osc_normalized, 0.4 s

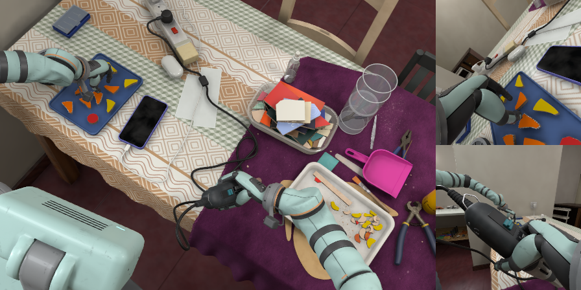R 449 -24 152, -61 48 -63, 45 87 22, 14, tips 9 14 106, 16 45 102, 4 36 93. L 528 428 49, 0 0 -100, -100 -6 0, 15, tips 13 -20 105, 13 -59 106, 5 -37 62. Base. Camera 126 -202 1155, 38 23 -90, 63 -77 7

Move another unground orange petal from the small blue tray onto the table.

[0.000, 0.000, 0.000, 0.000, 0.000, 0.000, 0.99, 0.000, 0.000, 0.000, 0.000, 0.000, 0.000, 0.000, 0.000, 0.000, -0.092, 0.032, -0.007, -0.001, 0.003, -0.402, 0.63, 0.000, 0.000, 0.000, 0.000, 0.000, 0.000, 0.000, 0.000, 0.000, 0.000, 0.000, 0.000]
